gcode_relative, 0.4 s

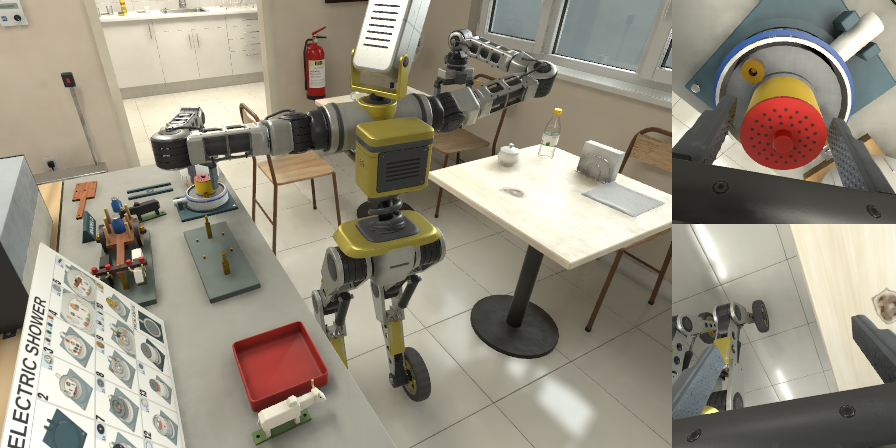R 287 -404 241, 0 0 -100, 0 -100 0, 110. L 311 461 80, 0 0 -100, 75 66 0, 78. Base. Camera -966 478 697, 79 -28 -54, -34 -94 -1

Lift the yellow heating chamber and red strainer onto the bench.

T2 G91 G1 X0.0 Y0.1 Z2.8 A0.0 B0.0 C0.0 S52.8
